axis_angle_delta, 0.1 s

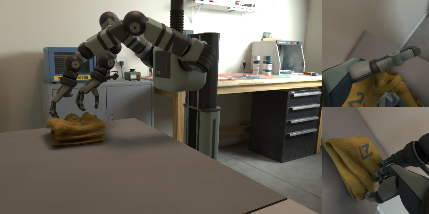R 483 12 97, -7 -1 -100, 99 8 -7, 40, tips 13 13 104, 18 65 105, 3 66 105, -11 66 102. L 573 0 77, -32 3 -95, -94 9 32, 71, tips 96 8 50, 17 -76 106, 3 -76 105, -11 -76 102. Base. Camera 774 1103 310, -49 -85 -19, -87 50 1

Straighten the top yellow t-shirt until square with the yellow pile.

right position: 0.3 0.0 -1.2; rotation: -0.19 0.90 -0.40 2.0; thumb: 0.0 -0.1 0.0; index: 0.0 0.0 0.0; middle: 0.0 0.0 0.0; ring: 0.0 0.0 0.0
left position: 0.0 0.0 0.0; rotation: -0.44 0.79 -0.42 0.1; gripper: 7.2; thumb: 0.0 0.0 0.1; index: 0.0 0.0 0.0; middle: 0.0 -0.1 0.1; ring: 0.0 0.0 0.0
base: 0.0 0.0 0.0
